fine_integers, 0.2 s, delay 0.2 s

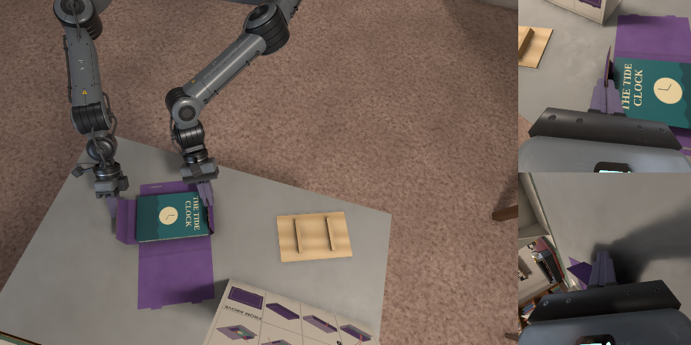R 820 -204 22, 71 13 -69, -67 -18 -72, 0. L 752 67 70, 66 31 -68, 26 -95 -19, 5. Base. Camera 975 200 890, -38 0 -93, -14 99 6
82005,-20408,2236,-19244,15117,-6889,0,75193,6712,7041,-26450,-2452,-10789,510,0,0,0

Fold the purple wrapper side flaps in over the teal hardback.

82022,-20417,2229,-19248,15118,-6891,40,75192,6705,7136,-26368,-2403,-10791,3410,1,9,1
